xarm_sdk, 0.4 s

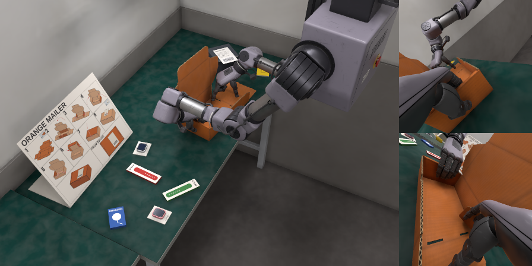R 498 -164 813, 5 5 -100, 70 71 7, 67, tips 15 -12 123, 25 96 126, 5 43 74, -11 40 66, -27 37 60. L 480 74 815, -4 -21 -98, 20 96 -21, 3, tips 16 -41 123, 22 -60 125, 5 -58 124, -12 -56 121, -30 -56 109. Base. Camera -282 1145 2112, 40 -58 -71, -82 -57 0
right.set_servo_cartesian([497.9, -164.1, 813.2, 175.9, 0.0, 135.7])
right.set_gripper_position(593)
right.move_thumb(15.2, -12.1, 123.0)
right.move_index(25.0, 96.3, 126.5)
right.move_middle(5.0, 43.4, 74.5)
right.move_ring(-11.3, 39.9, 66.2)
right.move_little(-27.0, 37.2, 59.8)
left.set_servo_cartesian([479.6, 74.2, 815.0, -167.9, 0.3, 168.0])
left.set_gripper_position(30)
left.move_thumb(15.8, -40.7, 122.6)
left.move_index(21.6, -60.4, 125.0)
left.move_middle(5.0, -57.8, 124.5)
left.move_ring(-11.5, -55.8, 121.4)
left.move_little(-29.8, -55.5, 108.8)
base.move(0.0, 0.0, 0.0)

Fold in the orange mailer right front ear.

right.set_servo_cartesian([467.4, -226.7, 814.5, 176.2, 0.1, 136.6])
right.set_gripper_position(624)
right.move_thumb(15.3, -12.3, 123.4)
right.move_index(25.9, 103.4, 125.3)
right.move_middle(5.0, 43.4, 74.4)
right.move_ring(-11.7, 40.2, 66.6)
right.move_little(-27.2, 37.1, 59.8)
left.set_servo_cartesian([476.9, 74.1, 809.2, -168.0, 0.1, 168.0])
left.set_gripper_position(0)
left.move_thumb(17.1, -64.5, 111.7)
left.move_index(20.6, -44.3, 119.0)
left.move_middle(5.0, -48.9, 120.6)
left.move_ring(-11.5, -52.2, 119.9)
left.move_little(-28.8, -55.4, 108.7)
base.move(0.0, -0.1, 0.0)
